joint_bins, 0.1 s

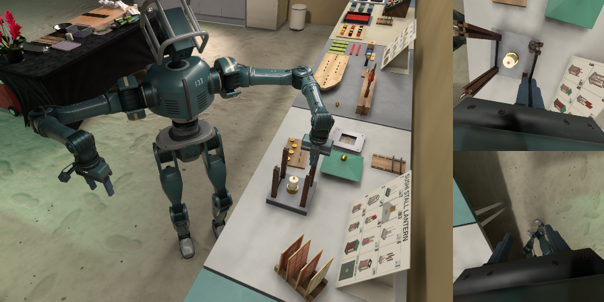R joints 116 75 -103 106 -80 100 -104, 401 -388 324, -1 0 -100, -70 -71 0, 66. L joints 97 62 -99 84 93 -88 156, 495 405 234, -2 2 -100, 72 69 0, 4. Torso joints 484. Base. Camera 1203 -207 1086, -71 24 -66, 36 93 -4

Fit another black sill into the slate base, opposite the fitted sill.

128 128 128 128 128 128 128 153 126 128 128 128 127 130 128 0 128 128 128 128
